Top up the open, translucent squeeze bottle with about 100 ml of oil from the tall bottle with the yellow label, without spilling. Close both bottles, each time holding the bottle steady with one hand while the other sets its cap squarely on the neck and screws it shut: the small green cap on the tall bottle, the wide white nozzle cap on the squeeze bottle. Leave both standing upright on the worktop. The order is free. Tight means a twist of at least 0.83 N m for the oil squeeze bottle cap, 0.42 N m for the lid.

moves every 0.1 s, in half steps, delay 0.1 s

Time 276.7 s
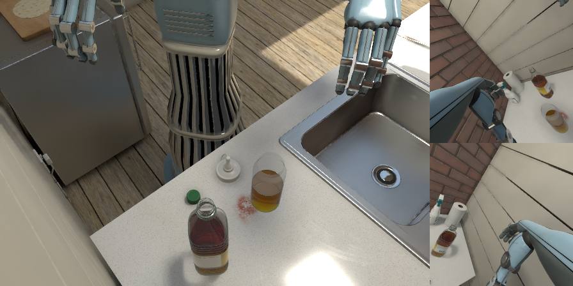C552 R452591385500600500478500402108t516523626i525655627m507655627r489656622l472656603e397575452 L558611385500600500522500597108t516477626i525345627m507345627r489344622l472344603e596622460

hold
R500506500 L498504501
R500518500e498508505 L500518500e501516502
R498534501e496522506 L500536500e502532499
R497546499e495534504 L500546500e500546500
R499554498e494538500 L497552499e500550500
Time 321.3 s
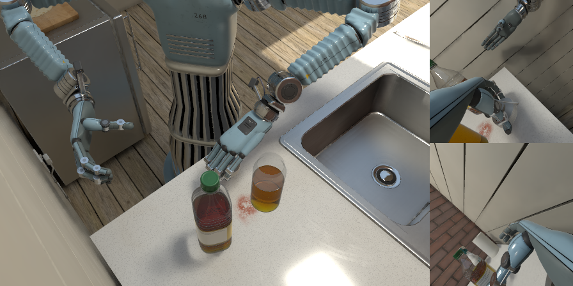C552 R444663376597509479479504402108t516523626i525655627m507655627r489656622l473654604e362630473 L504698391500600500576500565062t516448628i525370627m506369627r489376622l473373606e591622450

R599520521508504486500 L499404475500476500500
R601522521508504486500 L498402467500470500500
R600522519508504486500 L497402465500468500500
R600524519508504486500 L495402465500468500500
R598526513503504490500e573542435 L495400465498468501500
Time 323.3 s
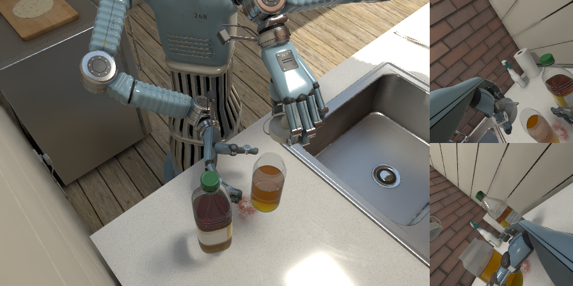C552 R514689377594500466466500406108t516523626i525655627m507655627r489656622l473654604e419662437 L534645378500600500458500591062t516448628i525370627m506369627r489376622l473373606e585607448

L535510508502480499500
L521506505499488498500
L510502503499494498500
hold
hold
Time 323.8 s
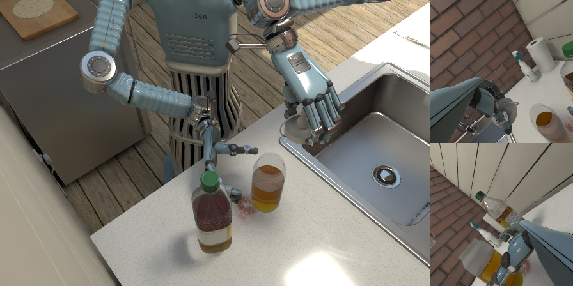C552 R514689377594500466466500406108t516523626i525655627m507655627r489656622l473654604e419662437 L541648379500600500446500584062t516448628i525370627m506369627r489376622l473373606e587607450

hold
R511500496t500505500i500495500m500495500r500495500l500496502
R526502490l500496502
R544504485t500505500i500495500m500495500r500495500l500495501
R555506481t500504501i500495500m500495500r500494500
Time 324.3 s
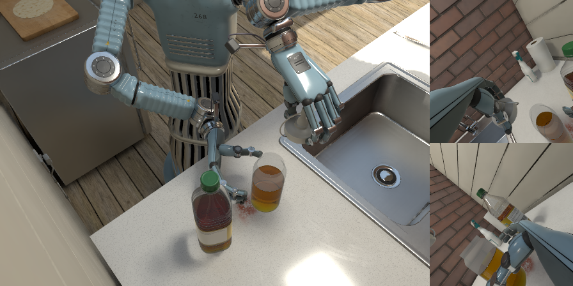C552 R518690375594500466466500406107t516528626i525650628m506651627r489652622l474648609e422662437 L541648379500600500446500584062t516448628i525370627m506369627r489376622l473373606e586607450

R560506477t500504502i500495500m500495500r500494500 Lt502486500
R558504477t500504500i500495500m500495500r500494500l499498498
R545504482t500506499i500495500m500495500r500494500l499496499
R531502490i500495500m500495500r500494500
R516500496i500495500m500495500r500494500l500496499
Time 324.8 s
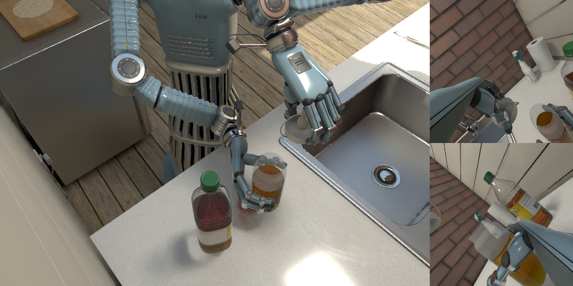C552 R532691370594500467467500406092t516534627i525642627m506643627r489642622l472644607e437665437 L541648379500600500446500584062t517448628i525370627m506369627r489376622l473373606e586607450

R504500499i500495500m500495500r500494500l500495500
Rt500498500i500495500m500495500r500494500l500495500
Ri500495500m500495500r500494500l500501500
Ri500495500m500495500r500494501l500502500
Ri500495500m500495500r500494501
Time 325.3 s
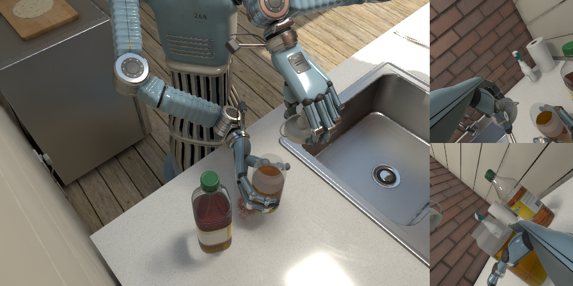C552 R533691369594500466466500406086t516533628i525635627m506636627r489633622l473640606e440665438 L541648379500600500446500584062t517448628i525370627m506369627r489376622l473373606e586607450

Ri500495500m500495500r500495500
Ri500495500m500495500r500500499
Ri500495500m500495500r500501500
Ri500495500m500495500
Ri500495500m500495500
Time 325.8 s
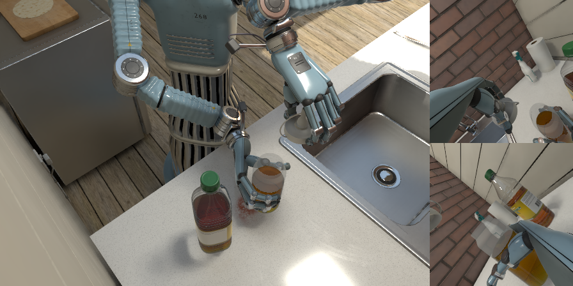C552 R533691369594500466466500406079t516532628i524627627m506628627r489630622l473641606e440665438 L541648379500600500446500584062t517448628i525370627m506369627r489376622l473373606e586607449

Ri501500500m500495500
Ri500501500m500495500
Rt500505500i500497500m500499500r500499500
Rt500511501i499492500m500498500r500498500l500499500
Rt500516502i499489500m500497500l500499501
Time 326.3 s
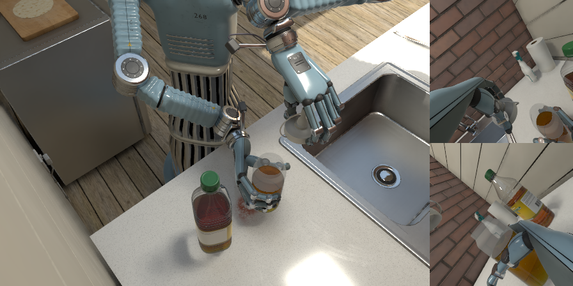C552 R533691369594500466466500406074t516534628i525624627m506624627r489630623l473641606e440665438 L541648379500600500446500584062t517448628i525370627m506369627r489376622l473373606e586607449

Rm500495499r500497500 L495502498
Rt501509500i499489499m500493499l500499500 L487508494
Rr500497500 L473516485e480498471
Rr500497500 L456524476
L449530473
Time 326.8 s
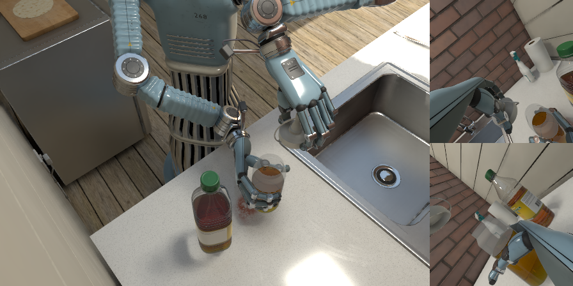C552 R534691369594500466466500406067t516540628i524623627m506624627r489628623l473639606e440665438 L537650377500600500446500584062t517448628i525370627m506369627r489376622l473373606e584607446

L451538474
L464538480
L479536489
L490528497
L496520500
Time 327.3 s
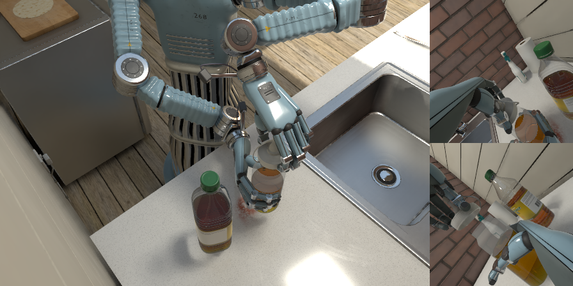C552 R533691369594500466466500406067t516540628i524623627m506623627r489628623l473639606e440665438 L527660371500600500446500584062t517448628i525370627m506369627r489376622l473373606e576611434

L498510501
hold
hold
L500500500
L500500500
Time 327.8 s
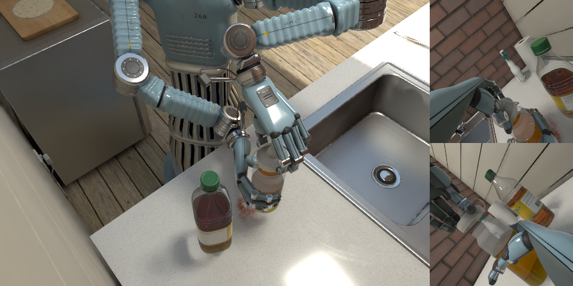C552 R533691369594500466466500406067t516540628i524623627m506623627r489628623l473639606e440665438 L527662371500600500446500584062t517448628i525370627m506369627r489376622l473373606e576612434

L500502500
L497506499
L497510497
Rt499508501i500489499l500499500 L496516495
L497518497
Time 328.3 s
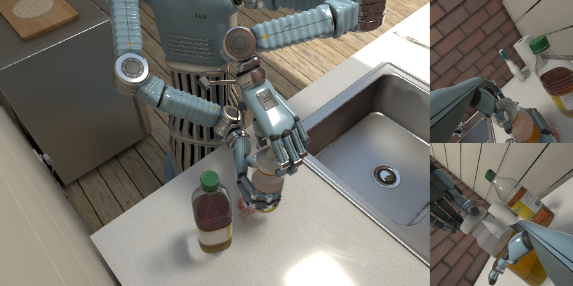C552 R533691369594500466466500406067t516540628i524623627m506623627r489628623l473639606e440665438 L527664371500600500446500584062t517448628i525370627m506369627r489376622l473373606e576613433

L497520499
L500518500
L500514500
L500508500500518500500
L503506501500554500500
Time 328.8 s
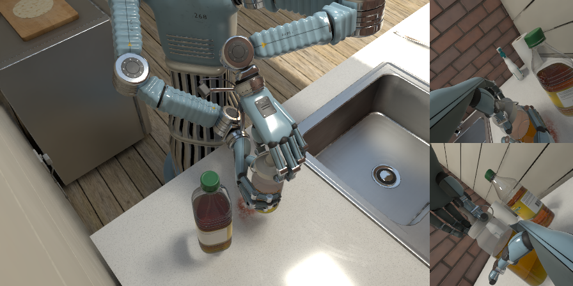C552 R533691369594500466466500406066t516541629i525623628m506623627r489628623l473639606e440665438 L526669370500600500448500585062t517448628i525370627m506370627r489376622l473373606e575615432

L503506503500578500500
L503506503500586500500
L503508503500584500500t500486500i499512501
L503508503501576502500
L503508501501570502500
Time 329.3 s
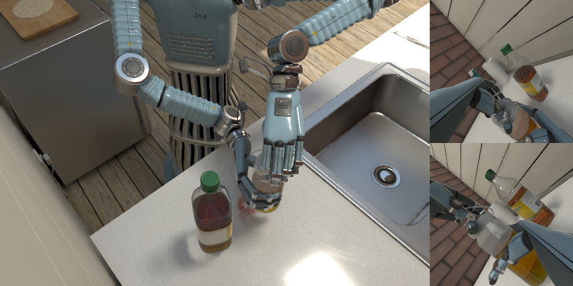C552 R534691369594500467467500406066t515541629i525623628m506623627r489628623l473639606e440665438 L527669371501600501517499598062t517448628i525370627m506370627r489376622l473373606e591612454

L502508499498562501500
L502506499498556501500
L504506499500552500500
L504508499500552500500
R500500500500500500500 L504506499500556500500
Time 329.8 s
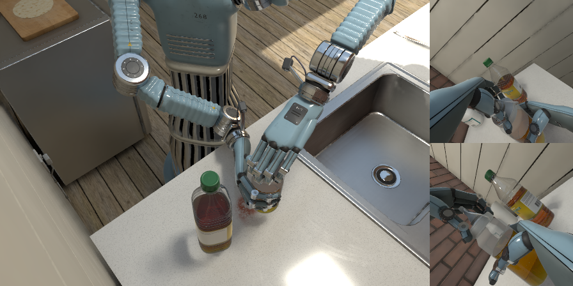C552 R533691369594500466466500406066t515540629i525623628m506623627r489628623l473639606e440665438 L527669371501600501567499574062t516448628i525370627m506369627r489376622l473373606e593612460

L504506499500560500500
Rr500497500l500499501 L504506499501570502500
R500500500 L504506499501580502500
R500500500 L503506497500584500500e443538404
L503506497500584500500
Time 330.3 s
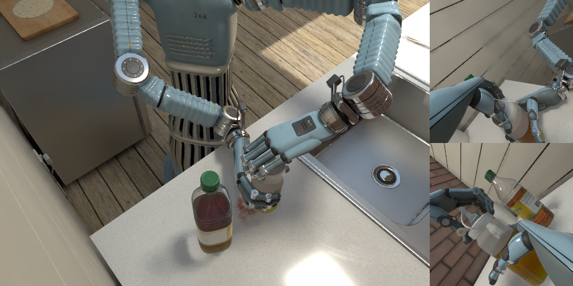C552 R533691369594500466466500406066t515540629i525623628m506623628r489628623l473639606e440665438 L528669370499600500599501517062t516448628i525370627m506369627r489376622l473373606e588619446

L503506497499582498500
L500506496499580498500
L499506498501556497500
hold
L503506501501504497500
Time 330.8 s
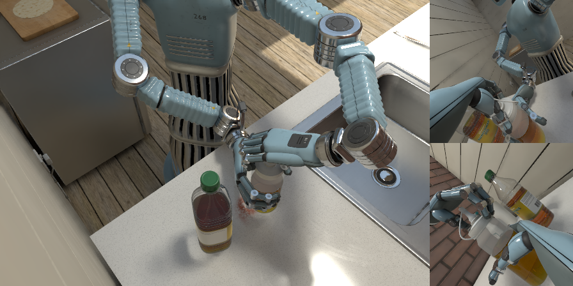C552 R533691369594500466466500406066t516540629i525623627m506623628r489627623l473638607e440665437 L528669369499600500589501455061t516447628i525370627m506369627r489376622l473373606e563627421

hold
hold
Lt500488499m501508499
L503506501t500495500i499506501m501504500
R502500499 Lt500501500i500499500m500499500
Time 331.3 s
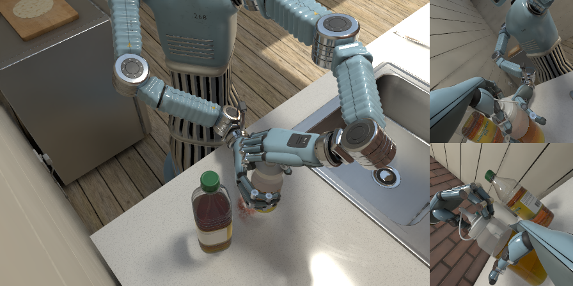C552 R533691369594500466466500406066t516540629i525623627m506623628r489627623l473638607e440665437 L528669370500600500589500455062t516448628i525370627m506369627r489376622l473373606e562627420

Lt500502500i500497500m500497500r500497500l500497500
Lt500504500i500496500m500496500r500495500l500495500
Lt500514499i500488500m500489500r500484499l500482500
Lt500522500i500484500m500484500r500480500l500483501
Lt500514501i500490500m500490500
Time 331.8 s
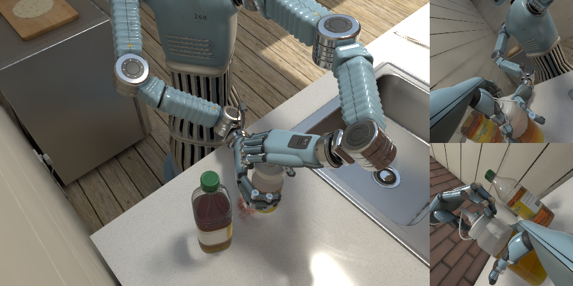C552 R534691369594500466466500406066t516540629i525623627m506623628r489627623l473638607e440665437 L529670370500600500589500455081t516457628i525360628m506360628r489364622l472359607e562627420

Lt500509500l501498501
Lm500501500l500497499
Li500501500
hold
Lt500499501
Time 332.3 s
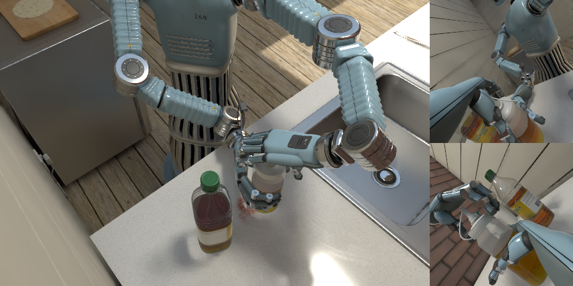C552 R534691369594500466466500406066t516540629i525623627m506623628r489627623l473638607e440665437 L529670370500600500589500454101t516470628i525353628m506353628r489353622l472350606e562627420

L496490501
L495478504t500499500
L497468503
L498464501
L497474499500476500500e538480526
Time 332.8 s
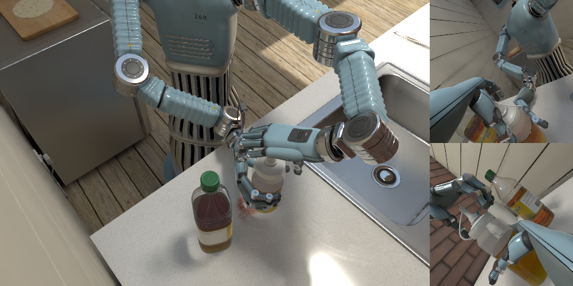C552 R533691369594500466466500406066t516540629i525623627m506623628r489627623l473638607e440665437 L528665370500600500589500454099t516469628i525354628m506353628r489353622l472350606e562625420

L498488501500444500500e591478567
Rt501508500m500494498l499500500 L502496506500424500500e610478594
R501498502 L500500504499412503500
L496498501499406503500
L497500503499408503500
